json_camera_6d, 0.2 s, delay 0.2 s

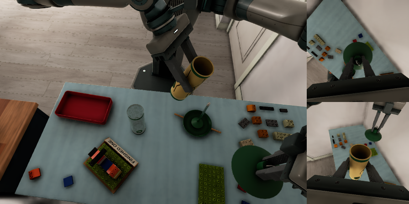R 116 -64 493, 52 69 50, -56 72 -41, 59. L 283 165 423, -1 48 88, -64 67 -38, 31. Camera 725, 1 -48 -87
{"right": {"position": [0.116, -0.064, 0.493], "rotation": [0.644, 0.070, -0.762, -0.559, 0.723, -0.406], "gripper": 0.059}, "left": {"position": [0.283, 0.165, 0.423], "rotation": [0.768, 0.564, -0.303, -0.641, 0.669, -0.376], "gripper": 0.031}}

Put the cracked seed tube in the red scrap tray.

{"right": {"position": [0.008, -0.053, 0.549], "rotation": [0.835, 0.223, -0.502, -0.466, 0.773, -0.431], "gripper": 0.056}, "left": {"position": [0.283, 0.165, 0.423], "rotation": [0.768, 0.564, -0.303, -0.641, 0.669, -0.376], "gripper": 0.000}}
